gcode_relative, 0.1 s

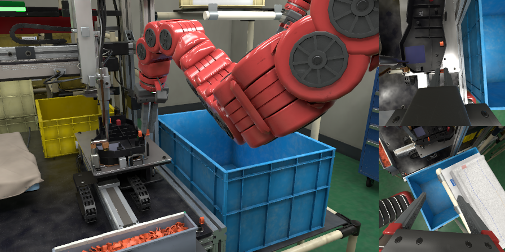R 683 -168 1198, 26 35 -90, 84 -54 3, 80. L 715 214 1015, 33 1 -94, 0 -100 -1, 9. Camera -104 489 1304, 85 -42 -31, -44 -90 0

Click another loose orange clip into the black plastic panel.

T1 G91 G1 X-0.1 Y0.8 Z0.1
T2 G91 G1 X1.6 Y1.6 Z-4.7 A0.0 B0.0 C0.0 S0.0
